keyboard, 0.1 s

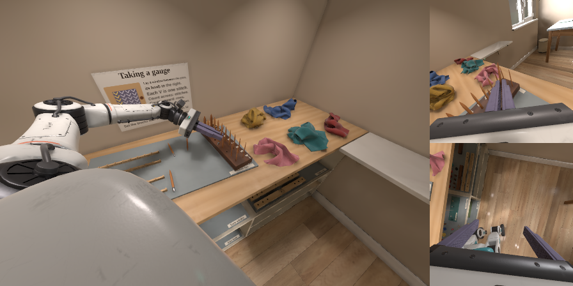R 344 214 -122, 7 99 13, 51 8 -86, 128. L 21 391 491, 90 39 -18, -24 11 -96, 5. Base. Head 42 41. Camera 545, 0 66 75, 100 0 0

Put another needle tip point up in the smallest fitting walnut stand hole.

L> d8 f5 w3 k2 q2 l3 x5
